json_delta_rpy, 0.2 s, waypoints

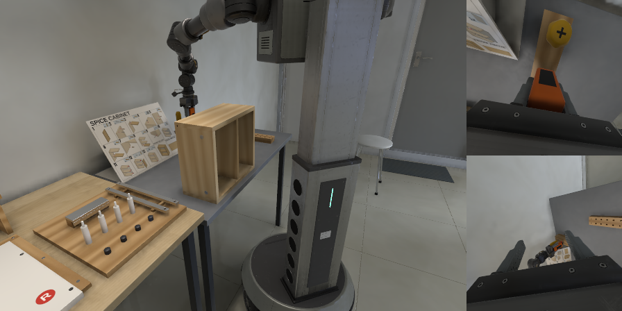R 583 -161 1248, 58 58 -58, -41 -40 -82, 80. L 600 398 908, 0 0 -100, 73 -69 0, 42. Base. Camera -813 539 1279, 88 -24 -40, -28 -96 -3

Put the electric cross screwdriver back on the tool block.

{"right": {"position": {"x": -0.2, "y": -1.3, "z": -0.6}, "rotation": {"roll": 0.0, "pitch": 0.0, "yaw": -0.1}}, "left": {"position": {"x": -0.8, "y": 0.4, "z": 0.8}, "rotation": {"roll": 0.1, "pitch": 0.0, "yaw": -0.7}, "grip": 0.63}}
